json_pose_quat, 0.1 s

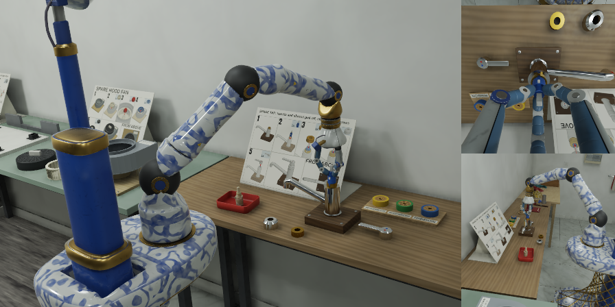R 563 -228 958, 2 0 -100, 47 88 1, 12, tips 0 -13 146, 14 8 146, -11 6 147. Camera -853 -1123 1659, 68 64 -35, 66 -75 -9
{"arm": {"position": [0.563, -0.228, 0.958], "rotation": [0.010, 0.240, 0.971, 0.004], "gripper": 0.012, "thumb": [0.000, -0.013, 0.146], "index": [0.014, 0.008, 0.146], "middle": [-0.011, 0.006, 0.147]}}

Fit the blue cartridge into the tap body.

{"arm": {"position": [0.563, -0.228, 0.952], "rotation": [0.011, 0.240, 0.971, 0.004], "gripper": 0.000, "thumb": [0.000, -0.002, 0.141], "index": [0.000, -0.001, 0.138], "middle": [0.003, -0.003, 0.137]}}
